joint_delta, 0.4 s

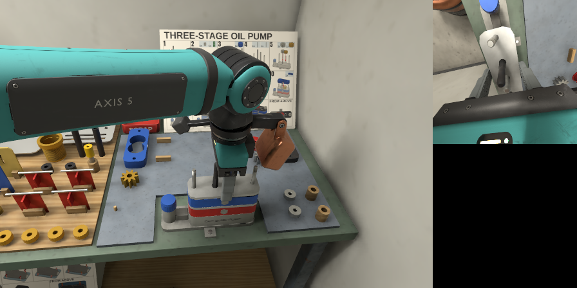R joints 8 -1 102 0 79 29, 635 -83 102, -1 0 -100, 61 80 0, 55. Camera 337 -333 512, 57 53 -63, 71 -70 5

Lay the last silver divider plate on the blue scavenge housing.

R500499496501502500511
